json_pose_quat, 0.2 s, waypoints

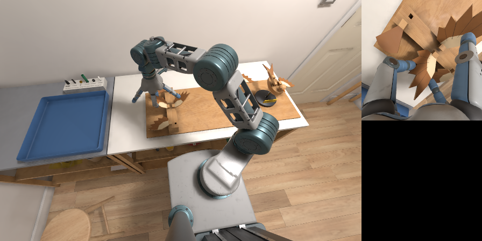R 473 217 142, -6 -3 -100, -100 4 6, 49, tips 0 -33 156, 116 0 145, 0 35 157, -116 0 145. Base. Head -8 61. Camera 5 154 737, 48 -7 -88, -14 -99 0
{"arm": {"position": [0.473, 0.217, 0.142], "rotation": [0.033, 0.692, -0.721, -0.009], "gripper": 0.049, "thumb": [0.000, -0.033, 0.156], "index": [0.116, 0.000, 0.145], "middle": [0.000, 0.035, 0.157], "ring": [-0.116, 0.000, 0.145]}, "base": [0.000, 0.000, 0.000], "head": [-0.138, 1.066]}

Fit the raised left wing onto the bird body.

{"arm": {"position": [0.473, 0.217, 0.143], "rotation": [0.033, 0.693, -0.720, -0.009], "gripper": 0.034, "thumb": [0.000, -0.020, 0.151], "index": [0.109, 0.000, 0.150], "middle": [0.000, 0.013, 0.148], "ring": [-0.109, 0.000, 0.150]}, "head": [-0.141, 1.064]}
